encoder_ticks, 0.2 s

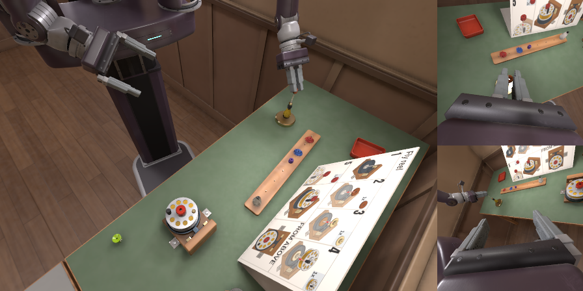R joints -11 -10 58 137 -47 -61 -154, 274 -2 331, 41 73 -54, 61 -67 -43, 94. L joints 65 38 48 84 95 42 14, 356 473 166, 68 -11 -72, -16 -99 0, 14. Torso joints 886. Base. Camera 781 -60 676, -52 28 -81, 47 88 1
1928,1936,2711,3609,1509,1356,294,94,2787,2483,2597,2998,3131,2523,2213,14,886,0,0,2048

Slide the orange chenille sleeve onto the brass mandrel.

1926,1936,2711,3609,1511,1356,295,94,2788,2499,2599,2985,3134,2524,2207,9,886,0,0,2048
